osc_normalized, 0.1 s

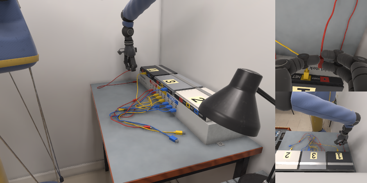R 759 -119 130, 11 2 -99, 36 93 6, 3, tips 0 -14 159, 15 9 160, -15 13 160. Camera -111 -1038 464, 66 66 -36, 70 -71 -1

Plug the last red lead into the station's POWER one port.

[-0.082, -0.120, 0.004, -0.002, -0.003, -0.022, 1.00, 0.000, 0.000, 0.000, 0.000, 0.000, 0.000, 0.000, 0.000, 0.000]
